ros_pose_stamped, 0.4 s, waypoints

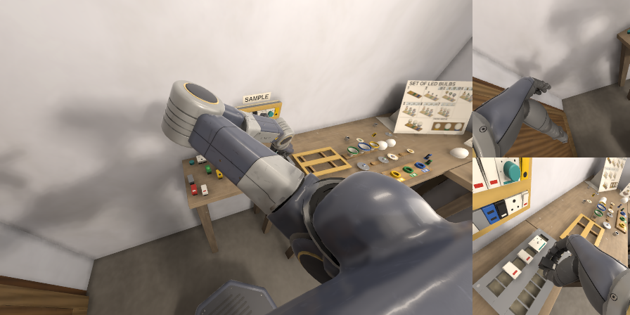R 435 -482 93, 31 10 -94, -1 -99 -11, 17, tips 15 30 124, 24 63 125, 6 62 125, -10 42 56, -22 42 51. L 389 322 314, 0 0 -100, -100 0 0, 96, tips 15 12 123, 21 -106 124, 4 -106 125, -13 -107 122, -28 -104 102. Base. Head -35 45. Camera 100 -45 587, 58 -40 -70, -57 -82 0
right_pose: {position: {x: 0.4349, y: -0.4821, z: 0.0932}, orientation: {x: -0.986, y: 0.014, z: -0.157, w: 0.054}}
right_gripper: {position: 0.0172}
right_thumb: {thumb_x: 0.0150, thumb_y: 0.0304, thumb_z: 0.1239}
right_index: {index_x: 0.0236, index_y: 0.0626, index_z: 0.1251}
right_middle: {middle_x: 0.0064, middle_y: 0.0625, middle_z: 0.1251}
right_ring: {ring_x: -0.0104, ring_y: 0.0424, ring_z: 0.0558}
right_little: {little_x: -0.0222, little_y: 0.0416, little_z: 0.0506}
left_pose: {position: {x: 0.3894, y: 0.3222, z: 0.3142}, orientation: {x: 0.707, y: -0.707, z: 0.000, w: 0.002}}
left_gripper: {position: 0.0960}
left_thumb: {thumb_x: 0.0151, thumb_y: 0.0120, thumb_z: 0.1231}
left_index: {index_x: 0.0211, index_y: -0.1057, index_z: 0.1242}
left_middle: {middle_x: 0.0040, middle_y: -0.1062, middle_z: 0.1253}
left_ring: {ring_x: -0.0125, ring_y: -0.1069, ring_z: 0.1215}
left_little: {little_x: -0.0281, little_y: -0.1044, little_z: 0.1022}
base: {forward: 0.0000, left: 0.0000, turn_left: 0.000}
head: {pan: -0.604, tilt: 0.778}

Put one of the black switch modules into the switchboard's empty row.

right_pose: {position: {x: 0.4259, y: -0.4949, z: 0.0778}, orientation: {x: -0.977, y: 0.128, z: -0.165, w: 0.041}}
right_gripper: {position: 0.0026}
right_thumb: {thumb_x: 0.0167, thumb_y: 0.0468, thumb_z: 0.1186}
right_index: {index_x: 0.0226, index_y: 0.0555, index_z: 0.1229}
right_middle: {middle_x: 0.0054, middle_y: 0.0547, middle_z: 0.1217}
right_ring: {ring_x: -0.0107, ring_y: 0.0426, ring_z: 0.0556}
right_little: {little_x: -0.0219, little_y: 0.0416, little_z: 0.0505}
left_pose: {position: {x: 0.3895, y: 0.3221, z: 0.3142}, orientation: {x: 0.707, y: -0.707, z: -0.001, w: 0.001}}
